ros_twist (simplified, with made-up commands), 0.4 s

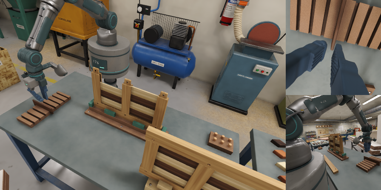R 672 -12 888, 1 1 -100, -99 10 -1, 14. Base. Camera 1137 716 1535, -74 -24 -63, -39 92 10

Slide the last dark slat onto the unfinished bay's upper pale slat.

twist: {linear: {x: -0.019, y: -0.117, z: -0.085}, angular: {x: -0.01, y: 0.03, z: 0.13}}
gripper: {position: 0.014}
cmd_vel: {linear: {x: 0.000, y: 0.000}, angular: {z: 0.000}}
